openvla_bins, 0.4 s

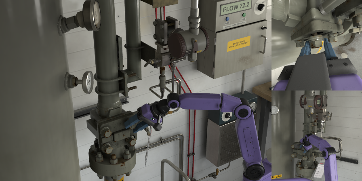R -17 148 1848, -75 50 43, 65 42 64, 42. Camera 2285, -3 -89 -46

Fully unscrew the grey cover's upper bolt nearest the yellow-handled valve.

125 131 128 128 128 128 81
